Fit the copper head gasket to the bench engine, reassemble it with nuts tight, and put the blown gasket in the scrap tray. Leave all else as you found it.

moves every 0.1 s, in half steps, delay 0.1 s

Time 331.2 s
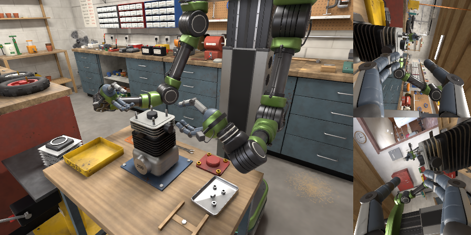C525 R449566440579500439516597520049t500466645i512532646m488533646e486587514 L503566398421500561500400500050t500534646i512467647m488467647e594591437

R503554501e499556498 L501554502e499556498
R503552501e499556498 L503552501e499556498
R503548501e497556499 L503548501e499556498
R503542501e497554499 L503542501e499554498
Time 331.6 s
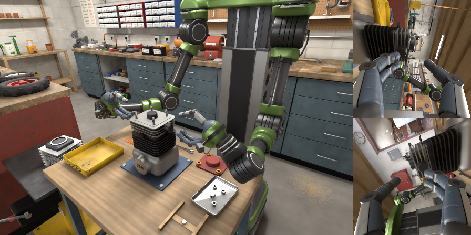C525 R449575440579500439516597520049t500466645i512532646m488533646e486597514 L503575398421500561500400500050t500534646i512467647m488467647e594600437

R503532501e497542499 L503532501e499542498
R503522501e497528499 L503522501e499528498
hold
hold
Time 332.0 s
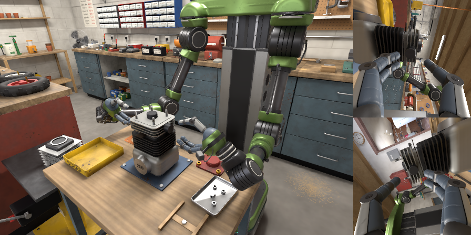C525 R449581440579500439516597520049t500466645i512532646m488533646e486604514 L503581398421500561500400500050t500534646i512467647m488467647e594608437

hold
hold
R508502494 L492502506
R516502487 L482502514500498500500
R529502477 L469502524
